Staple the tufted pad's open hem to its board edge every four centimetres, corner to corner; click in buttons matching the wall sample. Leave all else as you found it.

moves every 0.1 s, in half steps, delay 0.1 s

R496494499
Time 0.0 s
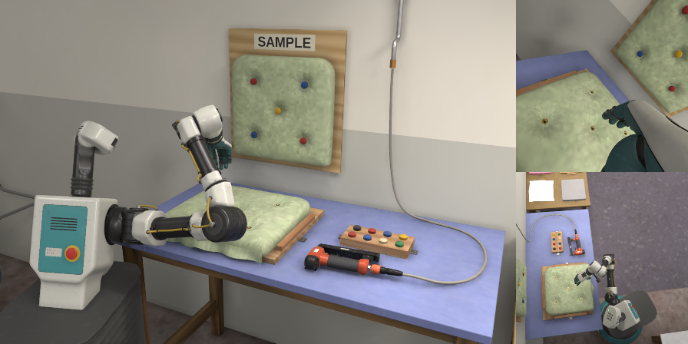C519 R467628630500600500515500599096t515488623i521606624m504606625r487607622l472604602e479639555

B499498499
B496494496
B492488491
B487481486
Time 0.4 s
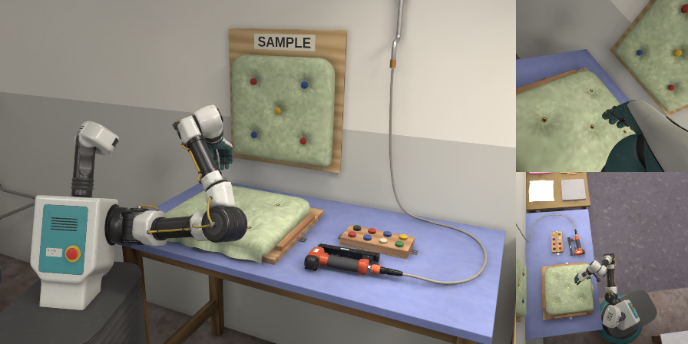C519 R470627628500600500516500599096t515488623i521606624m504606625r487607622l472604602e481639552

B483476483
B480471480
B478467476
B475463473
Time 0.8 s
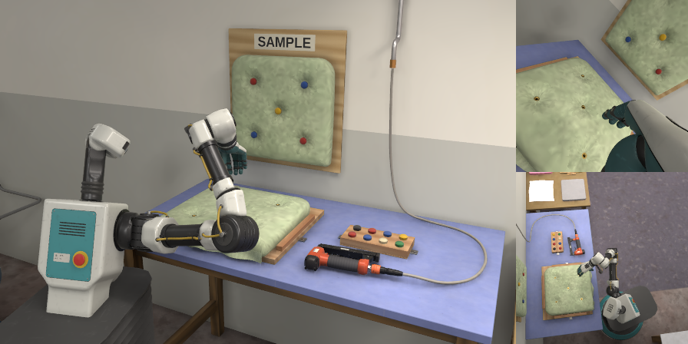C519 R483627611500600500522500598096t515488623i521606624m504606625r487607622l472604602e490639535

B474462472
B473460472
B472460471
B473461472
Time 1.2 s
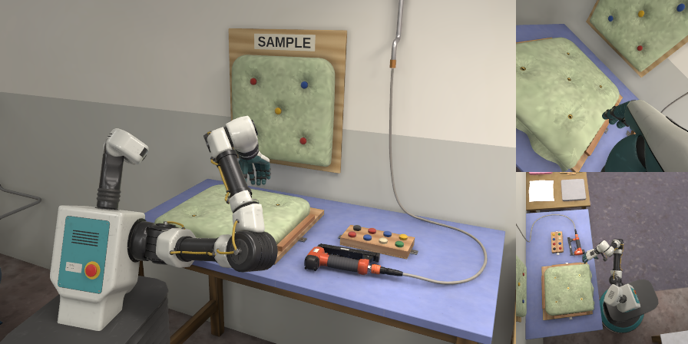C519 R501628586500600500530500595096t515488623i521606624m504606625r487607622l472604602e500639510

B474463473
B476465474
B478469477
B481473480
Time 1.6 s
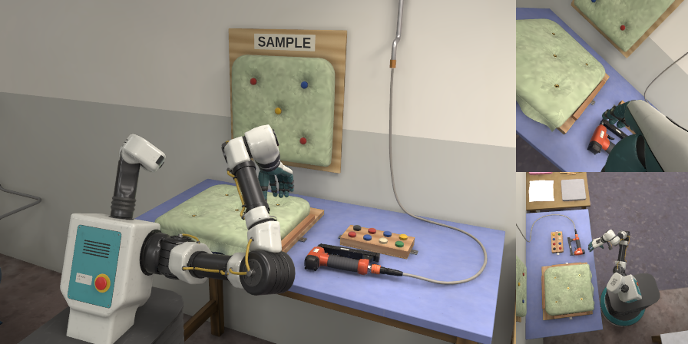C519 R514628562500600500537500593096t515488623i521606624m504606625r487607622l472604602e508639487

B485478484
B489483488
B494489493
hold
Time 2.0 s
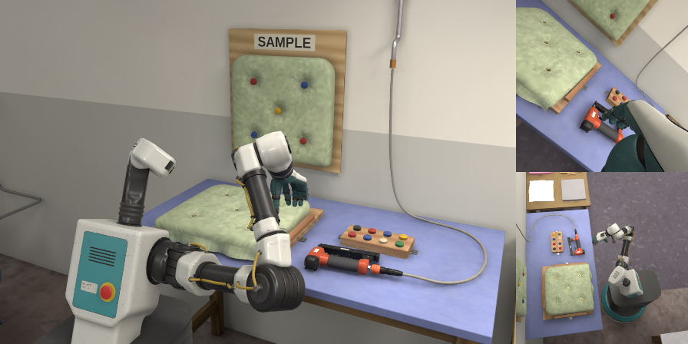C519 R520628550500600500541500591096t515488623i521606624m504606625r487607622l472604602e511639475

hold
hold
hold
hold
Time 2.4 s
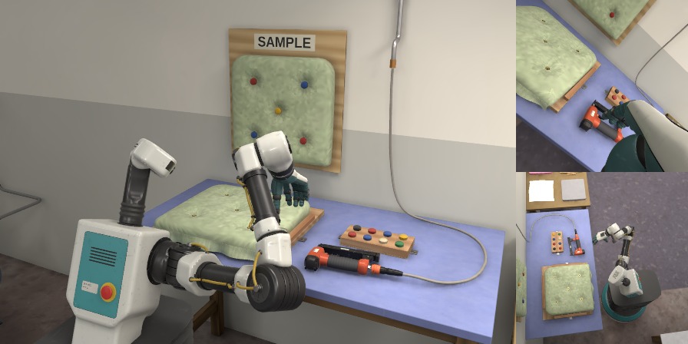C519 R520628551500600500541500591096t515488623i521606624m504606625r487607622l472604602e511639475

hold
hold
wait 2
R496490499e510502507
R497482498e512498507
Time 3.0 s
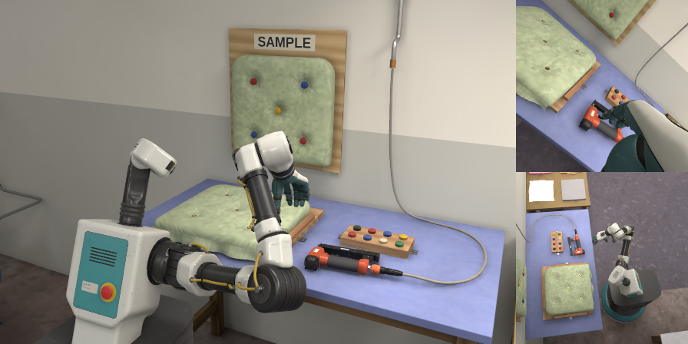C519 R520628551500600500541500591096t515488623i521606624m504606625r487607622l472604602e511639475

R495474496e518492509
R494468498501500498500e523488512
R494460498e530484517
R496454499e538480523
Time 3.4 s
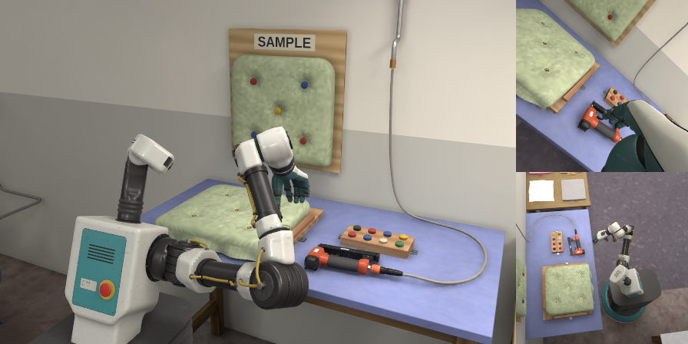C519 R520623550500600501541499591096t515488623i521606624m504606625r487607622l472604602e514635476

R496448499e532468521
R494442501500500500500e500444493
R491428496503500500500e447402448
R487428488505500496500e460420457
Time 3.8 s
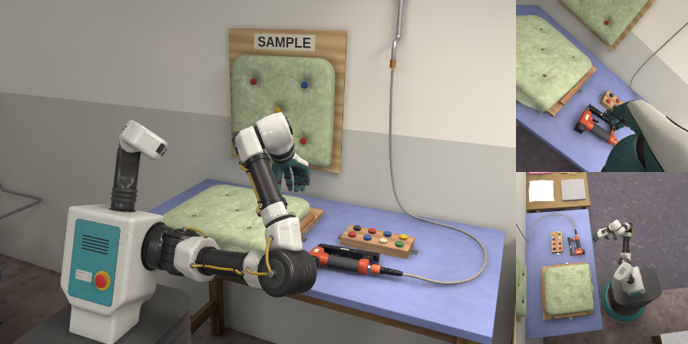C519 R520613550500600501541499591096t515488623i521606624m504606625r487607622l472604602e512622472

R484430481506500495500e492452481
R487432480508500496500e506466489
R490430477507500498500e495458484
R487434478507500498500e506468492
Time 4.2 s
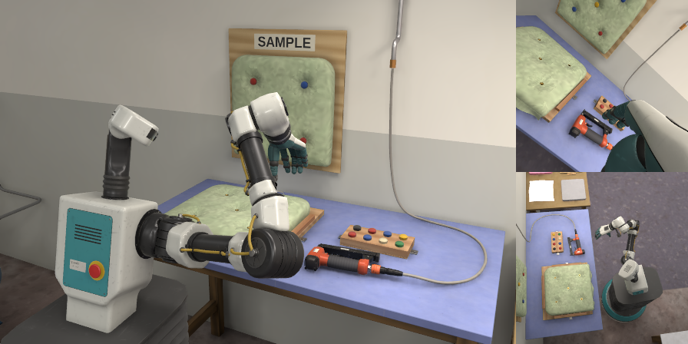C519 R518600546502600506541494591096t515488623i521606624m504606625r487607622l472604602e508611467

R486436479507500498500e506468492
R486438482507500498500e504468491
R486438482505500496500e502466491
R486436482505500496500e503464490
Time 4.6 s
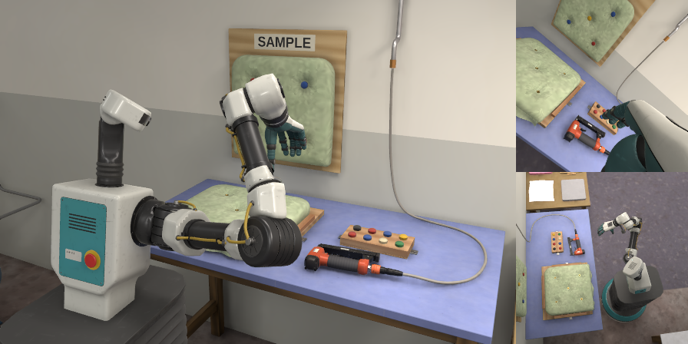C519 R516588541504599510541489591096t515488623i521606624m504606625r487607622l472604602e507604464

R486432479507500498500e495458484
R487434480507500498500e495460486
R488440483505500496500e502466491
R489442484504500498500e506468495
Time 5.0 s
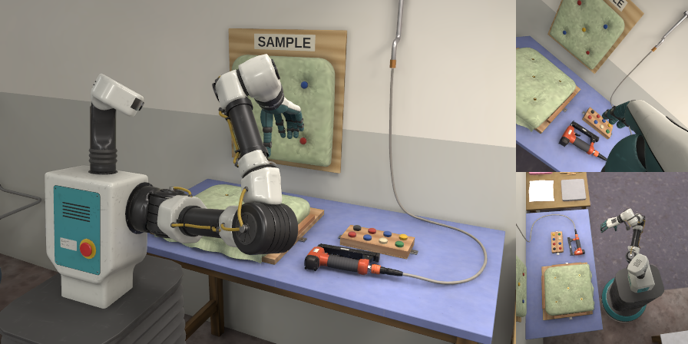C519 R514575537506599515540484590096t515488623i521606624m504606625r487607622l472604602e504594460

R489444484504500498500e510468497
R490442487504500498500e507468498
R490444487504500498500e512468501
R490444487504500498500e510468500
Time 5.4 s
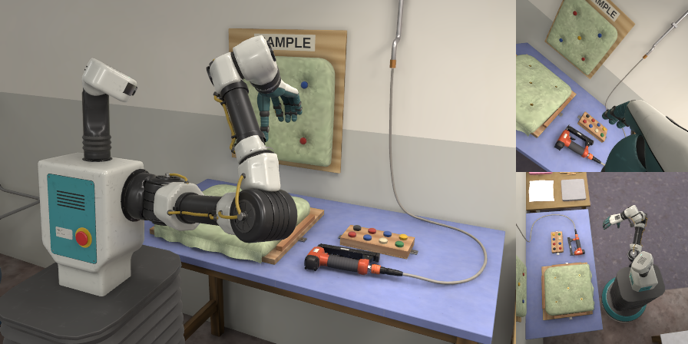C519 R513565533508598518540481590096t515488623i521606624m504606625r487607622l472604602e504587458

R490444490504500498500e508468499
R490442490504500498500e496460489
R490442490504500498500e496460489
R490444490e502464494
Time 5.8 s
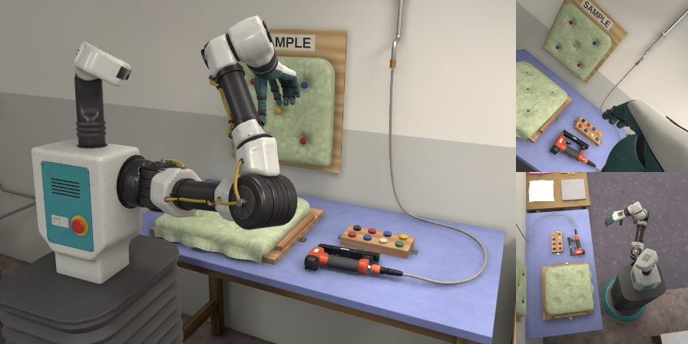C519 R511554530509597521540477589096t515488623i521606624m504606625r487607622l472604602e502578455

R490444490504500498500e506464499
R493446492e509466502
R492446494e504462498
R492444494501500498500e510462503
